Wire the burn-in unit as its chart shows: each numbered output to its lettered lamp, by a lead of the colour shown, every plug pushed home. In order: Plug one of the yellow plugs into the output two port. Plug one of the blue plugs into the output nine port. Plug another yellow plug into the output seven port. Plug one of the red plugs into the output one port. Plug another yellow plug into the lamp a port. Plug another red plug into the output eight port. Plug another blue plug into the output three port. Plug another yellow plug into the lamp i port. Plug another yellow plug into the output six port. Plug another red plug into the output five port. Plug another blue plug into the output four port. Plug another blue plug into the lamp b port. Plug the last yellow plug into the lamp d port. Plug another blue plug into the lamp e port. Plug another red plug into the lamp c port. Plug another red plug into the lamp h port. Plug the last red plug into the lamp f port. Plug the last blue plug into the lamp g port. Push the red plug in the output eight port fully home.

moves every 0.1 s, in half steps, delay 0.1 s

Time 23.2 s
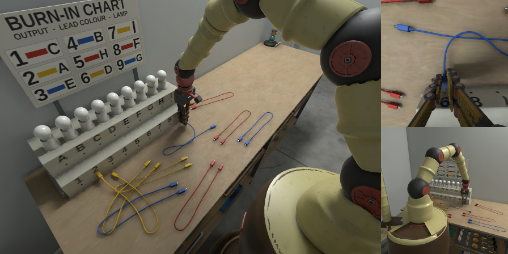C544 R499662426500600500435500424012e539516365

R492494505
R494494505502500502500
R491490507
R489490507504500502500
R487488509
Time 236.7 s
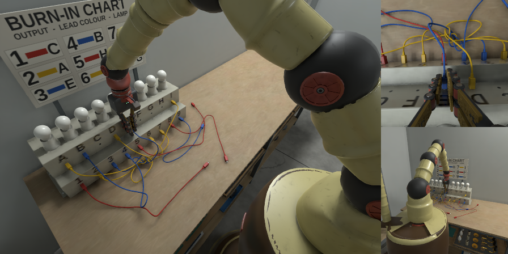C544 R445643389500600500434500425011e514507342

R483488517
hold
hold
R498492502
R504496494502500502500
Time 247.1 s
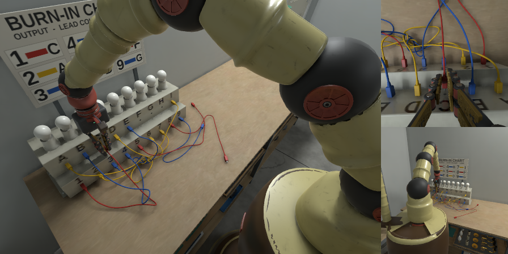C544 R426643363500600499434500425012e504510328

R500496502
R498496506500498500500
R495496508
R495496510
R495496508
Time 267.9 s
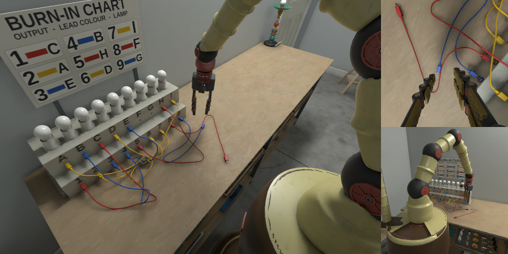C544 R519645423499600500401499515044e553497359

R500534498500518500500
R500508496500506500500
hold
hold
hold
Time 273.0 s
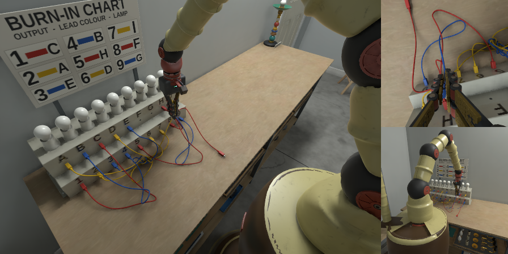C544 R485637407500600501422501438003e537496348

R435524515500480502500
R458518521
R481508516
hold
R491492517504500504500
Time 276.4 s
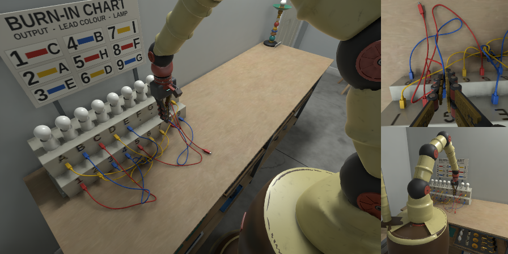C544 R481637403499600501431500427003e535497346

R569476510498542498500
R568490522498550498500
R568500528498556500500
R564508529500558500500
R562514531500560500500
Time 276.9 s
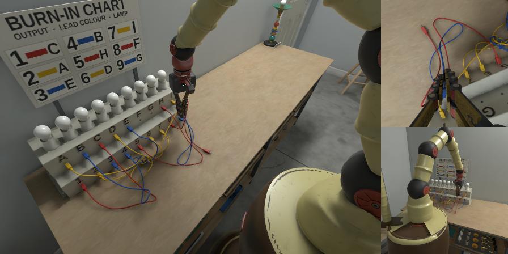C544 R498634407499600500407499462003e545491346

R558524529500560498500
R554534529500560500500
R550542526500558500500
R546548522500556500500
R542552522500552500500
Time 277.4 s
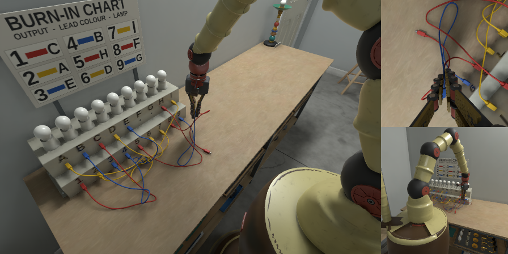C544 R513643415499600500401499516003e550494353

R538554521502548500500
R531560517502536500500
R525562510502526500500
R517560507
R510554505502504500500
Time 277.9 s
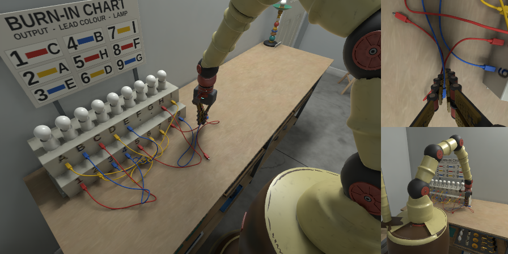C544 R521659420499600500413499549003e551504363

R506542500
R504528498
R502512498
Re489506517
hold
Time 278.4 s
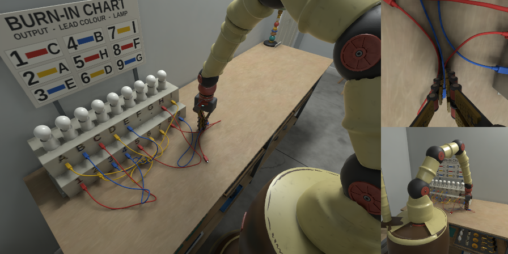C544 R522668421499600501413499549003e549511367

hold
hold
R500496496500500500513
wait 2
R502498498
hold
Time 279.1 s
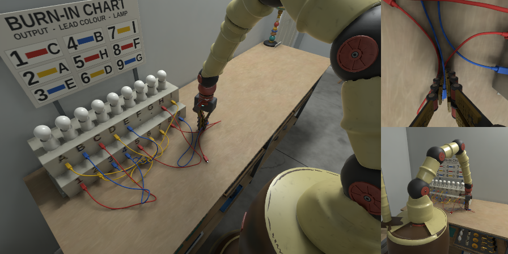C544 R522668421499600501413499549006e549510368

hold
hold
hold
R502490498
R502472498
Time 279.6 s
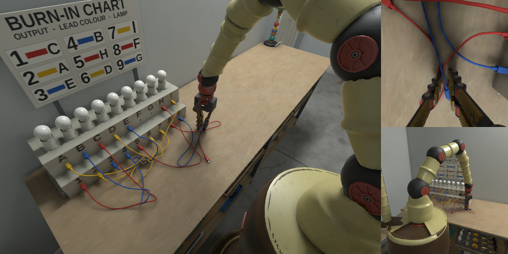C544 R522668421499600501413499549016e549510368

R500450498500500500528
R500430498
R500428496
R502436496
R502456498
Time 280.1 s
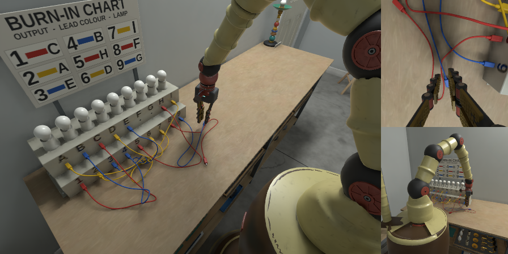C544 R522654421499600501413499549021e552502363

R500478500
R500494498
hold
hold
hold
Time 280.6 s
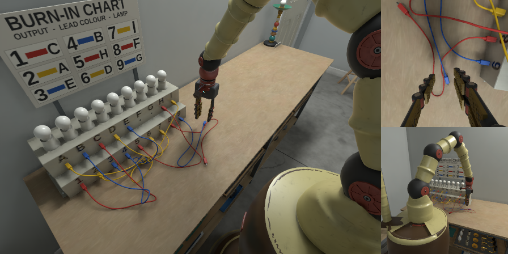C544 R522650421500600500413500549044e553499361

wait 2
R502498478500468500500
R501500460500436498500
R502500454500420498500
R502498458500420500500
R501498462500420500500
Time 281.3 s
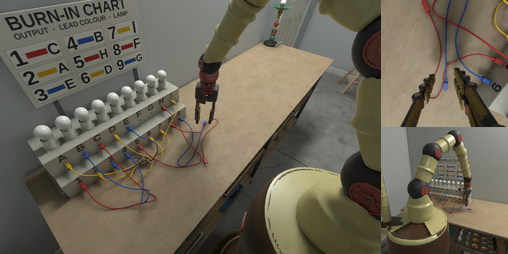C544 R522651415500600500401500514044e552497358

R501500464500420500500
R501500466500418500500
R501500468500418500500
R501500466500420498500
R501498468502420498500
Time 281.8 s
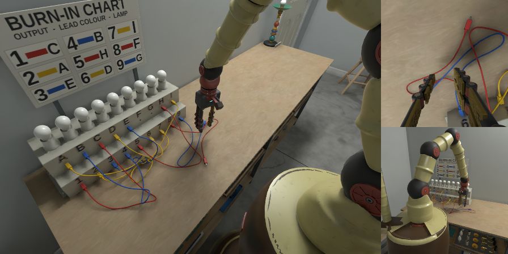C544 R522652406500600500418500443044e552495354

R503500468500420500500
R502500470500420500500
R501498470500420500500
R501498470500418500500
R501500470500418500500
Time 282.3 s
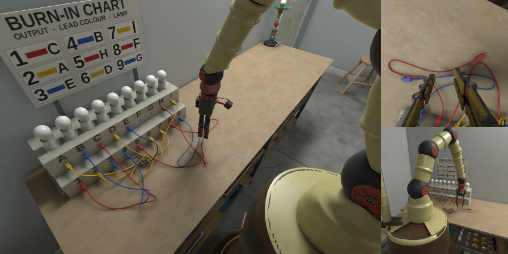C544 R522652398500600500478500402044e552493350

R503500468500420500500
R503498468500420500500
R501498470502420500500
R501500468500420498500
R501500466500418498500
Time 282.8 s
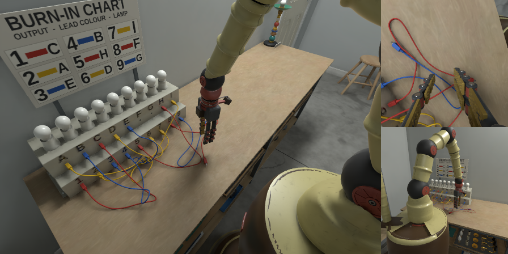C544 R522653391500600500550500413044e551491347

R501500466500418500500
R503500464500420500500
R501498464500420500500
R501498462500420500500
R502502458500420500500
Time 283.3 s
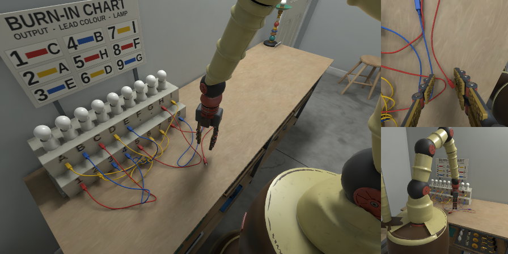C544 R522653382500600500596500470044e550490343

R502502456500426500500
R501498470500454500500
R501496490
hold
R502498498
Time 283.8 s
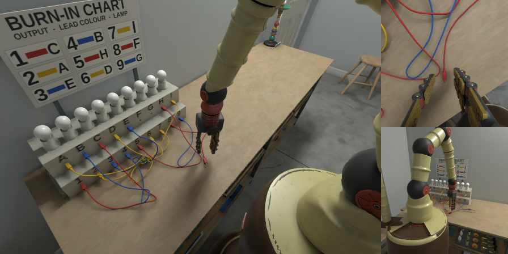C544 R522654374500600501598500520044e550489339

R502498496500500500478
R503508486
R504518478500502500500
R504528472
R504532472500502500500
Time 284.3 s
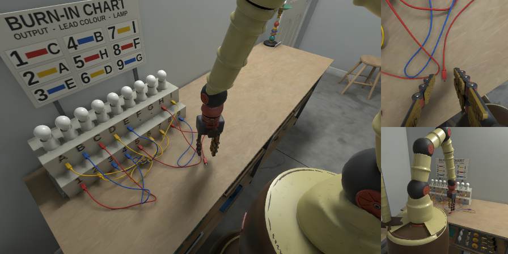C544 R523656372500600500598500519044e549490340

R504538478
R503540490
R500536504
R499524516
R496510522
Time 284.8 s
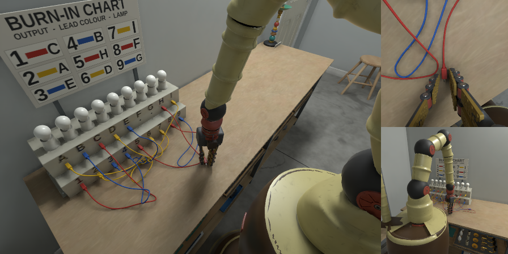C544 R523667368501600500598499519022e544497344

R496506524
R499506518
hold
hold
hold
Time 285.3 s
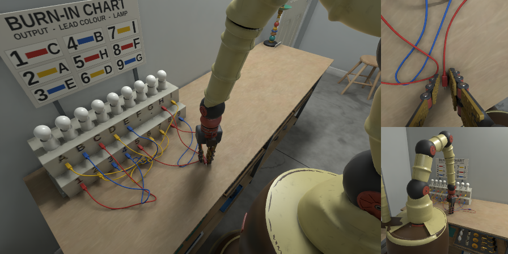C544 R522667372500600500598500519022e544498346

R502504504500502500478
Re483500517
R502504504502500498500
hold
hold
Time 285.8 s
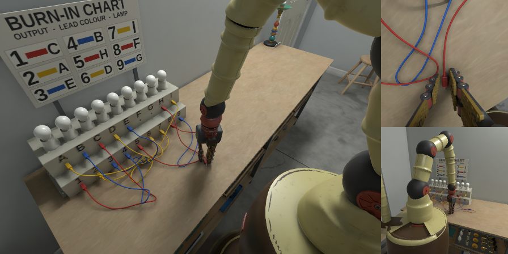C544 R522667372499600500598501519022e543498347

hold
hold
hold
R507486487
R506468472500502498500
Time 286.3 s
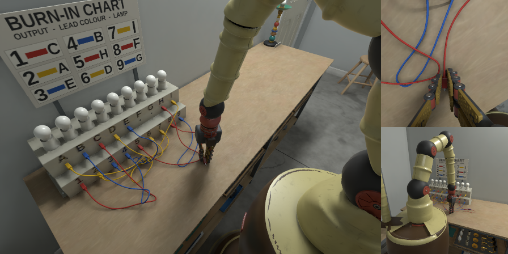C544 R522668373499600500598500519012e543498347

R500452454500512500500
R489448437498522500500
R476460426498532500500
R466474421498540500500
R461484418498544500500
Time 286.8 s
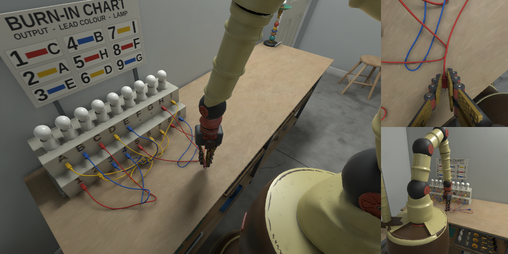C544 R520658360500600501600500504012e544489335

R461488418498546502500
R461488418498548502500
R461488418498548502500
R459486418498544502500
R460488422498540502500
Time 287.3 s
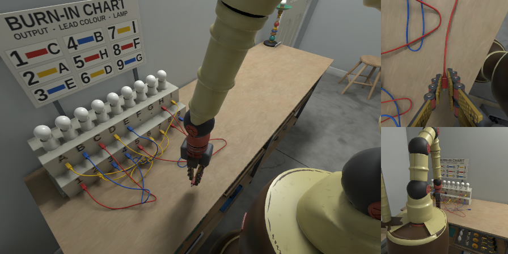C544 R509655339501600501593500463012e538486321

R467490433498532502500
R474490446496522502500
R485492469496512502500
hold
hold
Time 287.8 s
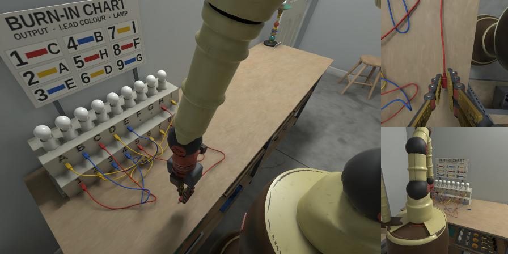C544 R501653324500600501581500441012e535485310

hold
hold
hold
R502498502
hold
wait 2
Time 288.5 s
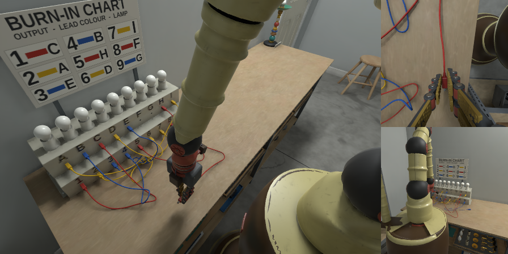C544 R501653324500600500581500441012e535485311

R502474502
R500448506500502500500
R490426525500516500500
R480422548500534500500
R461440579500550500500
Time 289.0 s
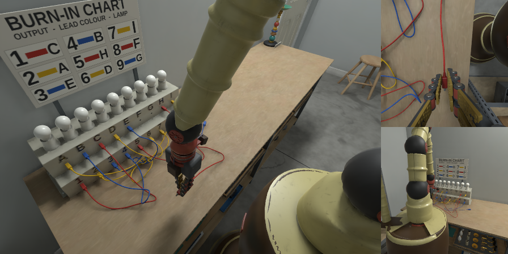C544 R500642327499600500576501435012e542479309

R449468600500562498500
R443488610500572498500
R443496612500576500500
R447496608502578500500
R449496608502578500500
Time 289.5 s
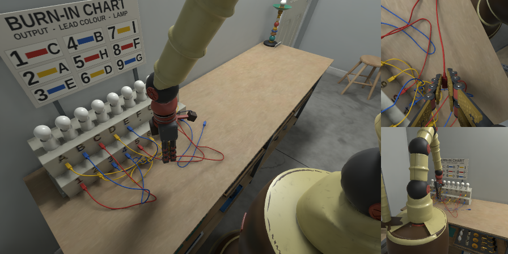C544 R486636354501600499525499403012e540481319

R447496608502578500500
R445498608502578500500
R441500607502574500500
R439504605502568502500
R440512593502556502500
